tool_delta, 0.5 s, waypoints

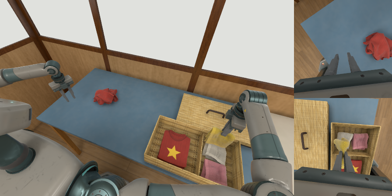R 415 636 356, 0 100 1, -44 1 -90, 9. L -552 705 668, 0 100 0, 67 0 74, 36. Base. Camera 1658, 1 72 69, 100 -1 0

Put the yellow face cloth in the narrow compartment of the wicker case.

R535496564500500507496 L500500500500500500500 B500500500
